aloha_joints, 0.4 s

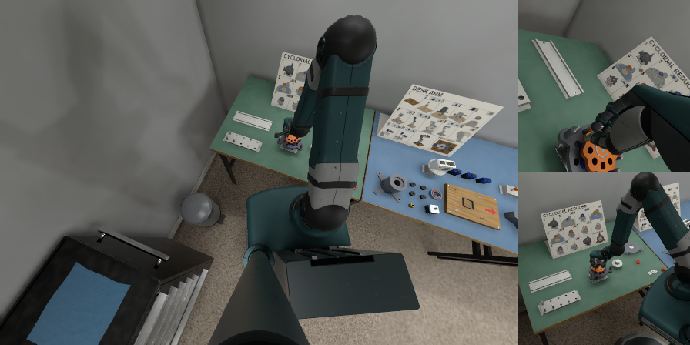R joints 3 43 131 -31 0, 507 -10 152, 0 0 -100, 100 -6 0, 0, tips 15 40 124, 24 54 125, 6 55 125. Torso joints 801. Base. Camera -4 170 926, 36 -2 -93, -7 -100 0
[0.056, 0.746, 2.288, -0.540, 0.001, 0.00, 0.015, 0.040, 0.124, 0.024, 0.054, 0.125, 0.006, 0.055, 0.125, 0.801, 0.000, 0.000, 0.000]

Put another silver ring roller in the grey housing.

[0.052, 0.774, 2.282, -0.573, -0.021, 0.00, 0.016, 0.046, 0.122, 0.023, 0.050, 0.124, 0.006, 0.053, 0.124, 0.801, 0.000, 0.000, 0.000]
